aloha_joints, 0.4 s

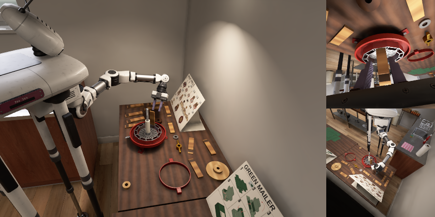R joints -21 92 100 67 49 103 -65, 724 -166 939, -63 -16 -76, 30 -95 -4, 36. Torso joints 670. Base. Camera -186 -852 1730, 68 47 -57, 58 -82 2
[-0.369, 1.602, 1.740, 1.162, 0.857, 1.797, -1.128, 0.32, 0.670, 0.000, 0.000, 0.000]

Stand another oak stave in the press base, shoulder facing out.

[-0.231, 1.739, 1.910, 1.015, 1.205, 1.554, -1.340, 0.35, 0.670, 0.000, 0.000, 0.000]
